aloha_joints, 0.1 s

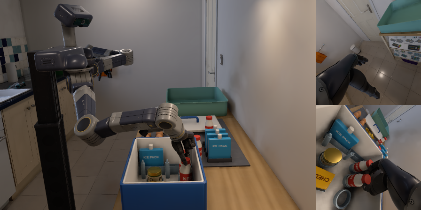R joints 75 66 -54 55 89 -94 -103, 467 -528 139, 27 -9 -96, 34 94 0, 26, tips 14 26 124, 23 66 125, 6 66 125, -10 43 55, -22 42 50. L joints 42 98 80 99 -62 -101 -90, 162 627 273, 0 0 -100, -71 -71 0, 96, tips 15 12 123, 21 -106 124, 4 -106 125, -13 -107 122, -28 -104 102. Torso joints 640. Base. Camera 236 -1447 612, 14 95 -27, 99 -16 -4
[0.726, 1.711, 1.394, 1.734, -1.086, -1.770, -1.579, 1.00, 0.015, 0.012, 0.123, 0.021, -0.106, 0.124, 0.004, -0.106, 0.125, -0.013, -0.107, 0.122, -0.028, -0.104, 0.102, 1.316, 1.150, -0.938, 0.960, 1.548, -1.648, -1.793, 0.27, 0.014, 0.026, 0.124, 0.023, 0.066, 0.125, 0.006, 0.066, 0.125, -0.010, 0.043, 0.055, -0.022, 0.042, 0.050, 0.640, 0.000, 0.000, 0.000]

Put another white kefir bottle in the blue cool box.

[0.726, 1.711, 1.394, 1.733, -1.086, -1.770, -1.579, 1.00, 0.015, 0.012, 0.123, 0.021, -0.106, 0.124, 0.004, -0.106, 0.125, -0.013, -0.107, 0.122, -0.028, -0.104, 0.102, 1.316, 1.151, -0.938, 0.960, 1.548, -1.648, -1.792, 0.13, 0.013, 0.025, 0.124, 0.023, 0.067, 0.125, 0.006, 0.066, 0.125, -0.010, 0.042, 0.056, -0.022, 0.042, 0.050, 0.640, 0.000, 0.000, 0.000]
